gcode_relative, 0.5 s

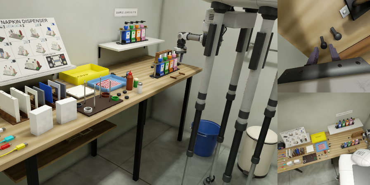R 785 -326 40, 0 1 -100, 14 99 1, 36. Base. Camera -704 1291 581, 72 -58 -38, -60 -80 8

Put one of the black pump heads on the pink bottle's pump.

G91 G1 X-0.1 Y0.5 Z-21.1
